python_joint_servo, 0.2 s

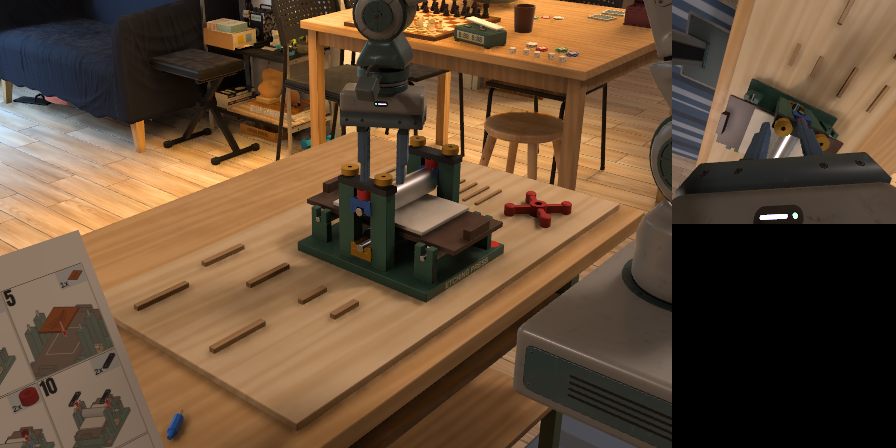R joints 17 21 32 119 -15 44 84, 473 78 176, 0 0 -100, 86 51 0, 38. Torso joints 543. Base. Camera -227 935 615, 61 -67 -42, -74 -67 -2
arm.servo_j([0.293, 0.360, 0.560, 2.076, -0.265, 0.773, 1.469])
arm.gripper.move(0.038)
torso.move(0.543)
base.move(0.000, 0.000, 0.000)

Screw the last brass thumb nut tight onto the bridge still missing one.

arm.servo_j([0.409, 0.392, 0.703, 2.077, -0.349, 0.792, 1.010])
